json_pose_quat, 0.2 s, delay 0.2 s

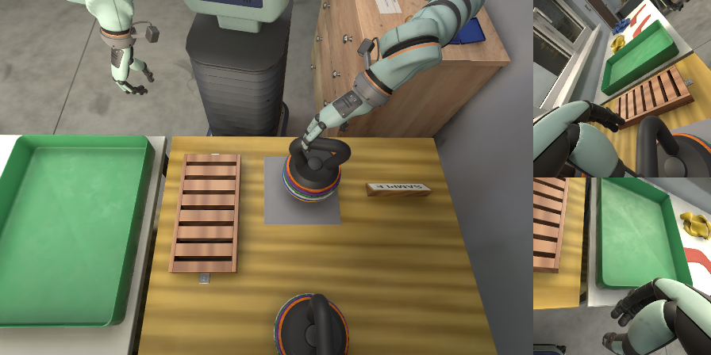R 418 -135 183, -34 23 -91, 75 -53 -41, 17, tips 13 24 104, 20 54 105, 5 54 105. L 526 296 241, 0 0 -100, -63 78 0, 77, tips 13 6 105, 20 -84 106, 5 -84 105. Base. Camera 855 227 715, -42 -6 -91, -17 98 2
{"right": {"position": [0.418, -0.135, 0.183], "rotation": [0.185, -0.868, -0.450, 0.098], "gripper": 0.017, "thumb": [0.013, 0.024, 0.104], "index": [0.020, 0.054, 0.105], "middle": [0.005, 0.054, 0.105]}, "left": {"position": [0.526, 0.296, 0.241], "rotation": [0.000, -0.332, 0.943, -0.001], "gripper": 0.077, "thumb": [0.013, 0.006, 0.105], "index": [0.020, -0.084, 0.106], "middle": [0.005, -0.084, 0.105]}, "base": [0.000, 0.000, 0.000]}

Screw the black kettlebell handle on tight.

{"right": {"position": [0.418, -0.135, 0.184]}, "left": {"position": [0.524, 0.296, 0.232], "rotation": [0.000, -0.397, 0.918, -0.002], "thumb": [0.013, 0.006, 0.104], "middle": [0.005, -0.085, 0.105]}}
